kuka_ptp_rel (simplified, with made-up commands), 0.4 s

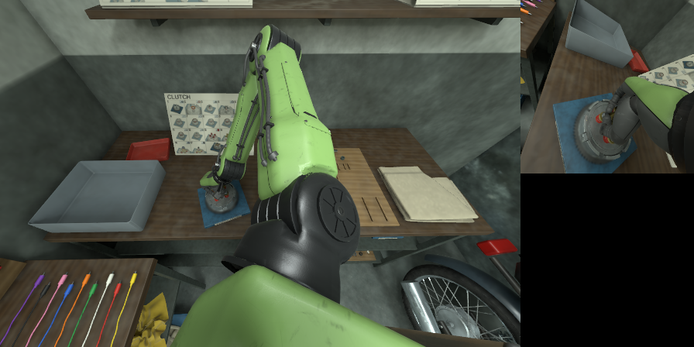R joints -57 119 130 -42 122, 380 -317 96, -6 1 -100, 100 -5 -6, 0, tips 18 35 107, 19 55 108, 7 45 63, -10 43 56. Torso joints 781. Base. Head -66 52. Camera 81 -69 679, 25 -56 -79, -91 -41 0

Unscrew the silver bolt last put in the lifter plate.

PTP_REL {A1 4.47, A2 -9.45, A3 -3.35, A4 12.68, A5 -20.67}
SET_thumb({thumb_x 0.0, thumb_y 1.0, thumb_z -0.4})
SET_ring({ring_x 0.0, ring_y 0.8, ring_z -1.0})
